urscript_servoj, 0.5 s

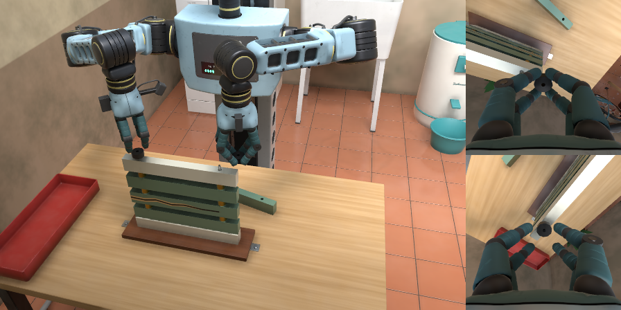R joints 103 23 -80 75 -82 107 -165, 522 -104 294, -1 1 -100, 78 63 0, 30, tips 19 -23 131, 19 23 131, -19 23 131, -19 -23 131. L joints 118 32 -104 84 -67 94 160, 511 140 282, 1 0 -100, -34 94 0, 5, tips 19 10 131, 19 -11 131, -19 -11 131, -19 11 131. Torso joints 632. Base. Camera 1229 345 839, -77 -23 -60, -26 96 -4
servoj([1.7902, 0.4096, -1.3939, 1.3053, -1.4330, 1.8710, -2.8876]) # right
rq_move(187) # right
set_thumb([0.019, -0.023, 0.131]) # right
set_index([0.019, 0.023, 0.131]) # right
set_middle([-0.019, 0.023, 0.131]) # right
set_ring([-0.019, -0.023, 0.131]) # right
servoj([2.0666, 0.5530, -1.8169, 1.4674, -1.1667, 1.6323, 2.7959]) # left
rq_move(245) # left
set_thumb([0.019, 0.010, 0.131]) # left
set_index([0.019, -0.011, 0.131]) # left
set_middle([-0.019, -0.011, 0.131]) # left
set_ring([-0.019, 0.011, 0.131]) # left
set_torso([0.632])
set_base([0.000, 0.000, 0.0000])

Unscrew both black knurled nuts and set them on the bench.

servoj([1.8638, 0.4204, -1.5127, 1.3190, -1.3567, 1.8033, -2.0781]) # right
rq_move(185) # right
servoj([1.9896, 0.9896, -1.9425, 1.8025, -1.3605, 1.5037, 2.3168]) # left
set_thumb([0.019, 0.011, 0.131]) # left
set_index([0.019, -0.010, 0.131]) # left
set_middle([-0.019, -0.010, 0.131]) # left
set_ring([-0.019, 0.010, 0.131]) # left
set_torso([0.631])
set_base([0.000, 0.000, 0.0001])
